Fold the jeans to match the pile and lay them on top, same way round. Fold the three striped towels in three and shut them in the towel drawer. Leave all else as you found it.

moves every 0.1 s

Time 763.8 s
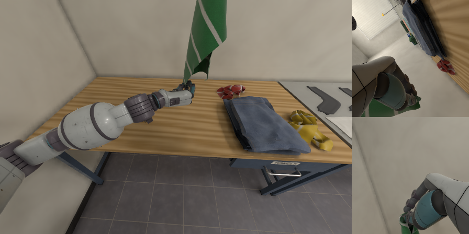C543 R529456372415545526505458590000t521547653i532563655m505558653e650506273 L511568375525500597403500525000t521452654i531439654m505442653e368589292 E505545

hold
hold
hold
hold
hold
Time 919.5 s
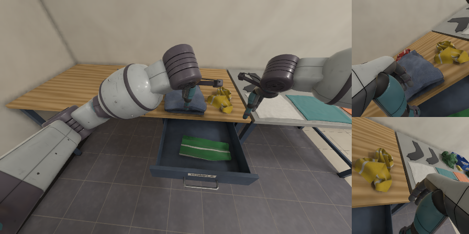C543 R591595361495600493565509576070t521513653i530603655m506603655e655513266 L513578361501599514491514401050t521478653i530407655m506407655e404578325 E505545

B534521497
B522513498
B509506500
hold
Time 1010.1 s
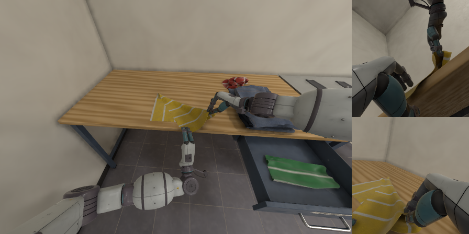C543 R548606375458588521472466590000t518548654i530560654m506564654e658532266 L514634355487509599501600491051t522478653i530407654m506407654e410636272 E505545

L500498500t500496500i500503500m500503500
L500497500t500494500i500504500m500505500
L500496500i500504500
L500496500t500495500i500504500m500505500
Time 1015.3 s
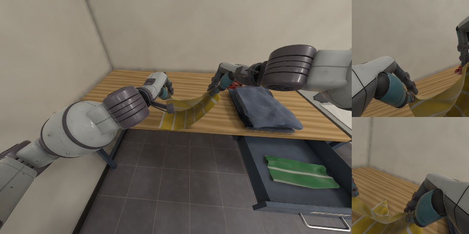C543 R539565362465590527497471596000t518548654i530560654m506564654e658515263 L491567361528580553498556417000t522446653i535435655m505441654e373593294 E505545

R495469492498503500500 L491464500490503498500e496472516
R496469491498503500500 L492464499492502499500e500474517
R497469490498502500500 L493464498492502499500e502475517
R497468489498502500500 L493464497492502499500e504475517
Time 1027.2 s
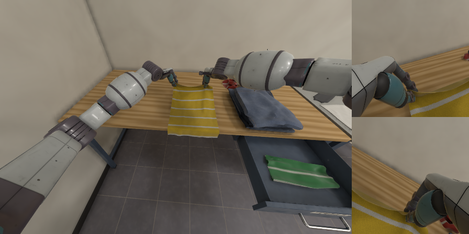C543 R551603440495596527507473596000t518548654i530560654m506564654e619530309 L497603444540589522492527404000t521446653i535435655m505441654e403587318 E505545

R501495504504500501500 L500494504504499500500
R501496503503500501500 L500495503503499500500
R501497502
R500499501501500500500
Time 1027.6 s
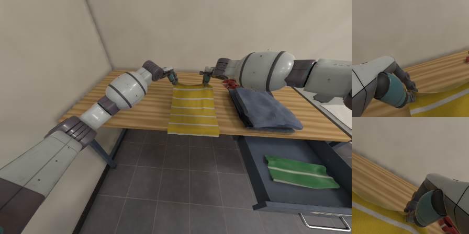C543 R551601441494595531508469595000t518548654i530560654m506564654e620530309 L497601445539588526493531405000t521446653i535435655m505441654e403587318 E505545

hold
R500500500
hold
hold
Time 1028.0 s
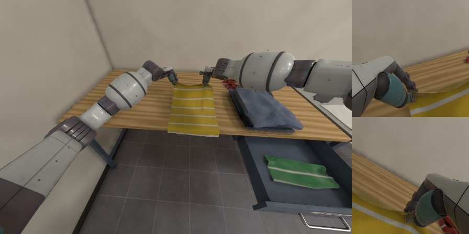C543 R551601441494595532508469595000t518548654i530560654m506564654e620531309 L497601445539588526493531405000t521446653i535435655m505441654e403587318 E505545

hold
hold
hold
hold
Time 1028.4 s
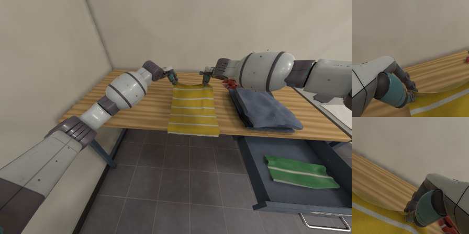C543 R551601441494595532508468595000t518548654i530560654m506564654e620531309 L497601445539588526493531405000t521446653i535435655m505441654e403587318 E505545

R500498497 L500498497501500499500
R500495493501500500500 L499495493
R499492488501500499500 L499493488501501500500
R498492485501500499500 L499492484502501500500
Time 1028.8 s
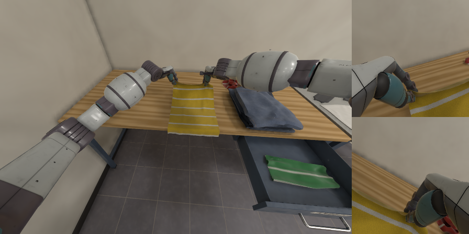C543 R551599439494594533507468594000t518548654i530560654m506564654e622530307 L497599443540587527493533406000t521446653i535435655m505441654e401588316 E505545

R498494484502501499500 L498494482502500500500
R499498483502501499500 L498497482502500500500
R499500483502500499500 L499499482502500500500
R499501483503500499500 L499502482503500501500e487506490
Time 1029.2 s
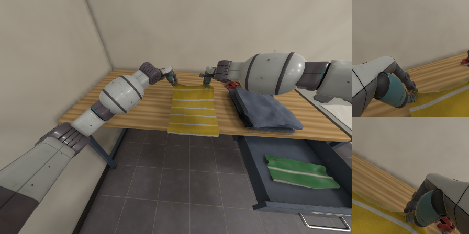C543 R550598432496593536508464593000t518548654i530560654m506564654e626529304 L496598435540586530493536407000t521446653i535435655m505441654e396591312 E505545

R499502483503500499500 L498501481503500501500e486506489
R498502483503500499500 L499502481503500500500e488507489
R499502486502500499500 L499503485503500500500e491507490
R499503490502500499500 L499502490e494505493
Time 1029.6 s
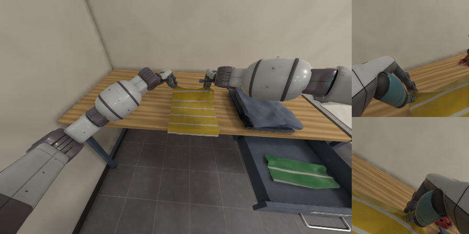C543 R550598425497592540507460591000t518548654i530560654m506564654e631531301 L496598428539585535493541409000t521446653i535435655m505441654e392594308 E505545

R499502495 L500502495
L500501498
hold
hold
hold
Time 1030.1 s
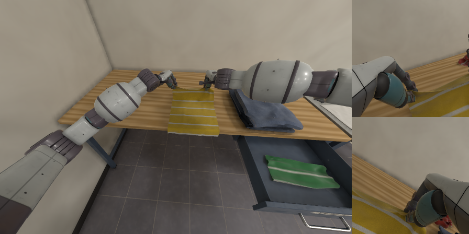C543 R550599424497591541507459591000t518548654i530560654m506564654e631532300 L496599426539585535493541409000t521446653i535435655m505441654e391595307 E505545

hold
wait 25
R500501496501501499500 L500501497502500500500
R499503492503501499500e501498499 L499503492504500501500
R498505488505501498500e502496498 L499505487505499501500
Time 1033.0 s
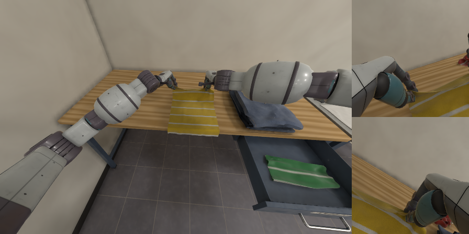C543 R550599423499591542507458590000t518548654i530560654m506564654e631531299 L496599426539585536493542410000t521446653i535435655m505441654e390596305 E505545

R499505486506501497500e502501498 L498506485506499501500
R499507484506501497500e506507495 L498507484507499501500
R499509485507502498500e502503498 L499508484508499501500
R499510486507502498500e500499500 L500510484508500501500
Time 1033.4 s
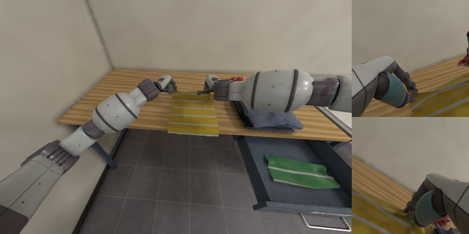C543 R549602416503586551507449586000t518548654i530560654m506564654e633532298 L495602419537581546493552415000t521446653i535435655m505441654e387602299 E505545

R498508487507501497500e500502500 L499509486507500500500
R498512486507501497500 L498512486507499500500
R499511487507502498500 L499510486508499500500
R499513486507502498500e498507502 L500512486508499501500
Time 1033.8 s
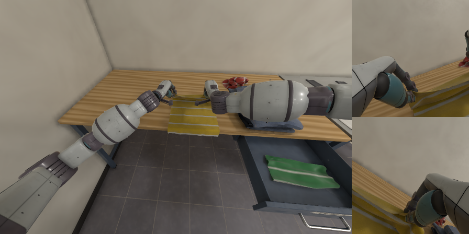C543 R549605411506580559507441580000t518548654i530560654m506564654e634536298 L495605414536576554494560420000t521446653i535435655m505441654e386610291 E505545

R499513487508501498500e494502505 L500512487508499501500
R498513488508501497500e494506505 L498514487508499500500
R499513489507501497500e496512503 L498514488507499500500
R499512490505501498500e497513502 L499512490506499500500
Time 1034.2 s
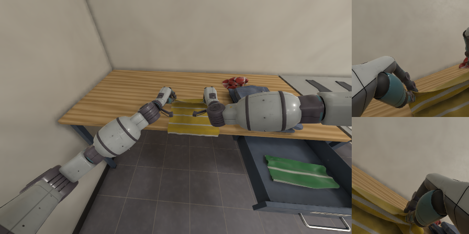C543 R548611406510572568506431572000t518548654i530560654m506564654e632538299 L494611408535569563494569428000t522446653i535435655m505441654e388619281 E505545

R500509493504501499500e497510502 L500508494505499500500
R500505497 L500506496
hold
R500500500
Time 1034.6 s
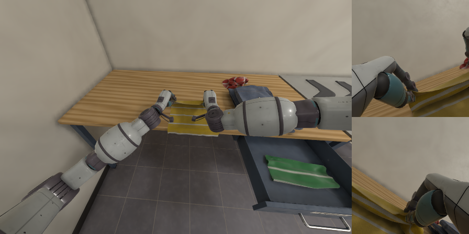C543 R548613404511570571506428570000t518548654i530560654m506564654e631541300 L494613406535566566495572431000t522446653i535435655m505441654e389623277 E505545

hold
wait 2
R500502498501500500500 L500502498501500501500
R500504496502501499500 L500504496
R499507492503501499500 L499506493502499501500
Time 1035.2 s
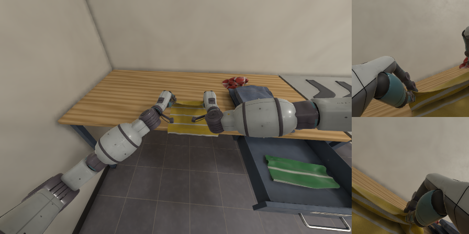C543 R548614403512569571506428569000t518548654i530560654m506564654e631542300 L494614405534566567494572431000t522446653i535435655m505441654e389623277 E505545

R498507491503501499500 L499506491503499501500
R498509490503501498500 L500509489503499501500
R498508490504501498500 L500508490504499500500
R499508492 L500507491503499500500
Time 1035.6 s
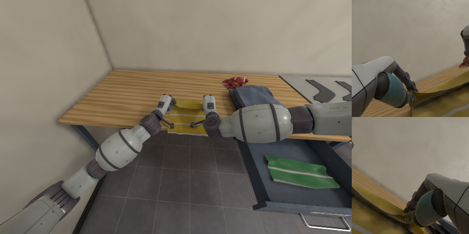C543 R547616400514566574505425566000t518548654i530560654m506564654e630545300 L494616402532564570494575434000t522446653i535435655m505441654e391628270 E505545

R500505495502501499500 L500505494
R500503497 L500502497501500501500
hold
hold
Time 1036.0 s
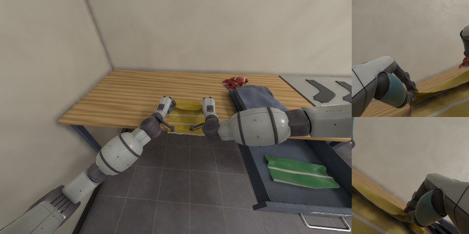C543 R547618398515564576505423564000t518548654i530560654m506564654e630547300 L494618400532562571494577436000t522446653i535435655m505441654e391630268 E505545

hold
hold
R501501499498499501500t506531488i499484493m501492496 L500501499499499500500t503475489i494517492m502506496
R501501499496499501500t505515494i500500499m500501498 L500501499498499500500t501492495i495506496m501495498
R502500498495499501500t503496499i500512501m500511500 L500501498498499501500t500512500i497490500m500483501
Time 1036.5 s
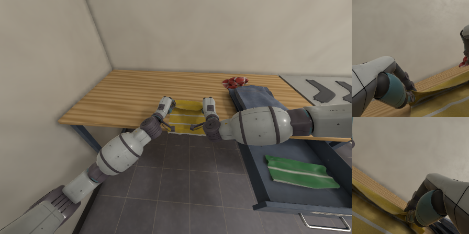C543 R547618397514566573505426567000t518549654i529563655m506566654e630546300 L494618399531564571494575435000t521446652i531432655m506436654e391630268 E505545

R501501498495499501500t503489499i501516501m500513500 L499501499498499501500t500519500i498487499m500487500
R501501499495499501500t503487500i500519501m500513501 L499501499498499501500t501521501i498485499m500484500
R501501499495499502500i500510499m500506500 L500500498498499501500t500512501i499491500m500491500
R501501498495499502500t500497500i500503499m500502500 L501500498497499501500t500504500i500497500m500495500
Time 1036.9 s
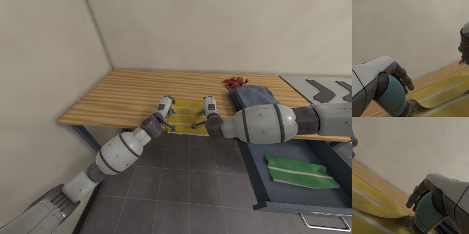C543 R548619396512571569506430571022t521537653i530580655m506579654e632544299 L494619399529566570494574433027t521466653i529418654m506420654e391629269 E505545

R501502498496499501500i500498499 Lt500499500e498495505
R501501499 L500500500499499500500i500501500
R501500500499500500500m500499500 Li500501500
R500500500 L500501499
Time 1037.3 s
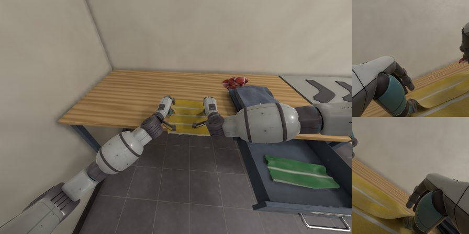C543 R548620396511574566506433574021t521537653i530578654m506578654e633543298 L494619399528567568495572431026t521465653i530419654m506419654e391628270 E505545

hold
hold
hold
R503501498497499501500e503492498 L500500498499500501500
R506502495494499502500e504486497 L500500494498499502500
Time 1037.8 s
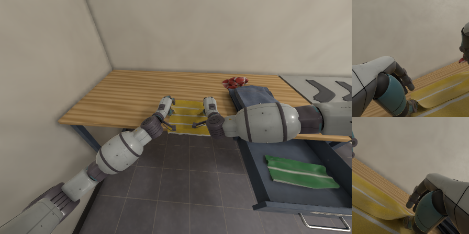C543 R548620395510575565506434575021t521537653i530578654m506578654e633542298 L494619398528568568495572431026t521465653i530419654m506419654e390628270 E505545

R510501492491499503500e507478494 L499499490497499502500
R511502489489498503500e509478491 L499499487496499502500
R512500487489498503500 L498498486496498503500
R512500486491499503500 L498499486497498503500
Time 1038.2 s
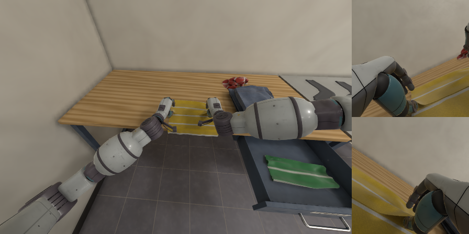C543 R553621391506584554506445583021t521537653i530578654m506578654e638533294 L493619393524572565494568427026t521465653i530419654m506419654e389627270 E505545

R511498486497499502500 L499498486499498502500
R511498485501500500500 L499497486500498502500
R510497484503500500500 L499496485501498503500e498502495
R509496484504500500500e509496490 L498495485502498503500e497501495
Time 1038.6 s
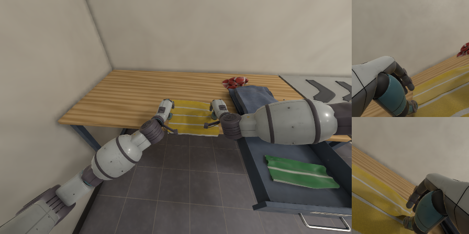C543 R557620384504584554507446584021t521537653i530578654m506578654e643533287 L492618387520573566494568427026t521465653i530419654m506419654e388628268 E505545

R508496483505500499500e505490494 L498495485502498502500e498503493
R505494484505500499500e504493494 L499495485502498502500e500504493
R503495483505500499500e506501492 L499495485502498502500e501504492
R503495483506500500500e507506492 L500495485503498501500e501504491
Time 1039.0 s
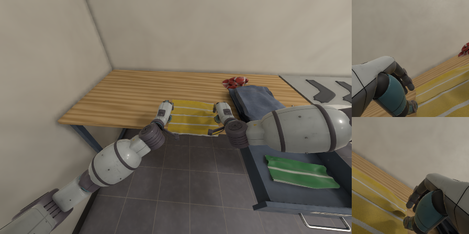C543 R559618377505580560506440580021t521537653i530578654m506578654e646531284 L491615380516571568494570429026t521465653i530419654m506419654e387629264 E505545

R503495483507500500500e506506492 L500496485503498501500
R501495483507500499500e502502497 L500496485504498502500
R500495483507500499500e498495502 L499495485504498502500
R500495483507501499500e499497502 L499496485503498501500
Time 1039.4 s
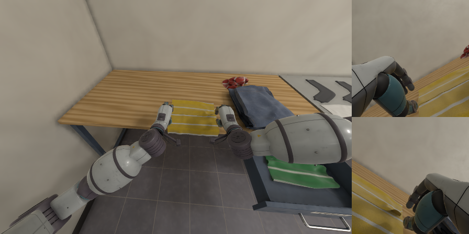C543 R560615370505573568506432573021t521537653i530578654m506578654e647531282 L491613374512568573494573432026t521465653i530419654m506419654e387631260 E505545

R499494483506501499500 L499496485503498501500
R498494482506500499500 L500496485504498502500
R497493483507500500500 L500494485504497502500
R497494483507500500500 L500495486503498502500
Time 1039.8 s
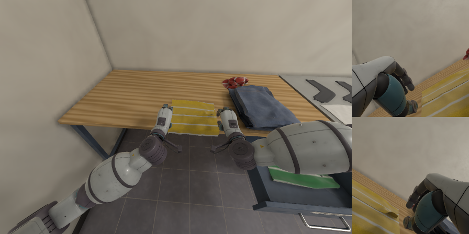C543 R559612363506566575505425566021t521537653i530578654m506578654e648533281 L491611368509564576495577436026t521465653i530419654m506419654e388633255 E505545

R497495486505500499500 L500496488503498501500
R497496490504500499500 L500498492
R498498495 L501499496
hold
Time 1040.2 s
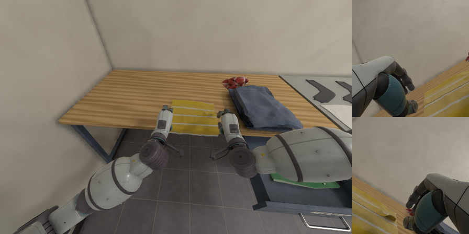C543 R558610359506562578505421562021t521537653i530578654m506578654e649535281 L491610364507562578495578438026t521465653i530419654m506419654e389635253 E505545

R500501500 L500500500
hold
hold
hold
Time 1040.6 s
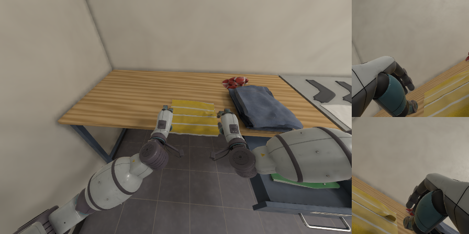C543 R558610359506562578505421562021t521537653i530578654m506578654e649535281 L491610364507562578495578438026t521465653i530419654m506419654e389635252 E505545

R499501495t500496500i500505500m500505500 L500502494502500500500t500505500i500496500m500496500e497499496
R498502490501500500500t500492500i500508500m500509500 L501504488503500500500t500508500i500492500m500492500
R497504484502500500500t500489500i500511500m500511500 L501507481504500500500t500511500i500489500m500489500
R496506481503501500500t500488500i500511500m500511500 L501509478505500500500t500511500i500489500m500489500
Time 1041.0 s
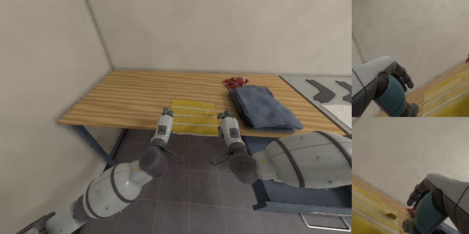C543 R558611355506561579505421561035t521530653i530586654m506586654e649537281 L491611359507559580495581441040t521472653i530412654m506411654e388636248 E505545

R496509481t500489500i500511500m500511500 L501511479506500500500t500511500i500489500m500489500
R496511484502500500500t500489500i500511500m500511500 L501512482506500500500t500511500i500490500m500490500e497503476
R496511490503500499500t500491500i500509500m500509500 L500514488506499499500e497502480
R497513494 L500515493507500499500e499502484
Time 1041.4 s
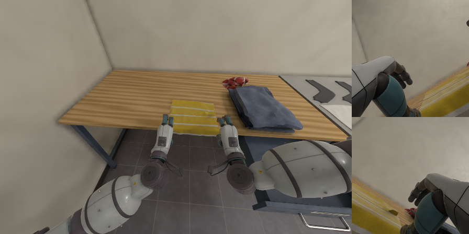C543 R556615348507558581505418557062t521517653i530599654m506600654e647543283 L491616352507552585496585448065t521485653i530399654m506399654e387637238 E505545

R497515498502500500500 L501516496507500500500
R497516499502500500500 L501516498506500500500
R498518500502500500500e490512510 L502517499506500499500
R498520501502500500500 L502519500506500499500
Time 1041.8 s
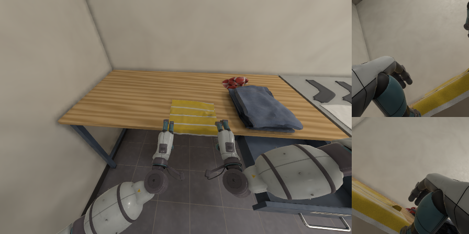C543 R555621347507555583505417555067t521515653i530602654m506602654e644548286 L492622351507544590496590457068t521486653i530398654m506398654e387639233 E505545

R498523502 L502520500506500499500
R498523502502500499500 L503520500506500500500
R499519503e488509512 L503517500506500500500
R499515503501500500500e488504513 L502513501504500500500
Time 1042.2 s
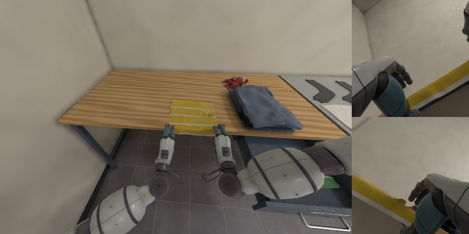C543 R554631349507553585504415553067t521514653i530602654m506602654e639554290 L493631351507535594497594465068t521486653i530398654m506398654e389640230 E505545

R499508502e492502508 L500507501
Re497501503
hold
hold
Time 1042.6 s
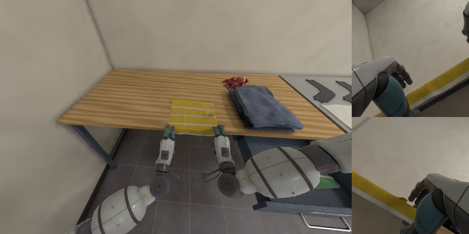C543 R554632349507553585504415552067t521514653i530602654m506602654e637554292 L493631351507534594497594466068t521486653i530398654m506398654e389640230 E505545

hold
R500500500
R500500501t500497500i500502500m500502500 L500500501t500503500i500497500m500497500
R500502503t500494500i500506500m500506500 L501500503t500504500i500496500m500496500
R500503506t500494500m500506500 L501500505500500499500
R501504508 L501499508e501499507
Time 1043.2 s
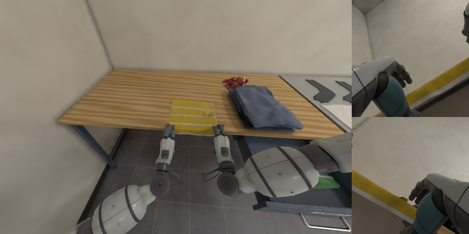C543 R554633350507553585504415553076t521510653i530606654m506607654e637554292 L493631352507534594497594466074t521489653i530395654m505395654e390640231 E505545

R501503510 L500499510
R501502511 L500500511
R501500512 L501501511
R501499513 L501500513
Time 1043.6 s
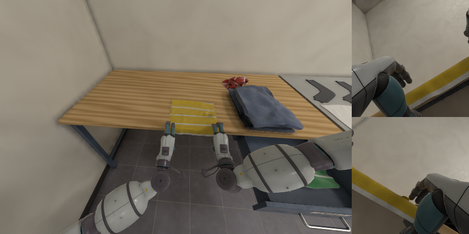C543 R554634354507553585504415553079t521508653i530607654m506608654e636554293 L493632356507534594497594466075t521490653i530395654m505394654e391640234 E505545

R501500514 L501500514
R501500514 L502500514
R501500512 L502500512
R501500510 L501499510
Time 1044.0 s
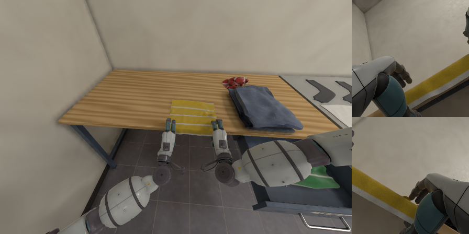C543 R555634360507553585504415553079t521508653i530607654m506608654e636553294 L494631363507534594497594466075t521490653i530395654m505394654e393641237 E505545

R501499507 L500499507
R500498504
R500495501 L500497501
R500490500e502491500 L500493500
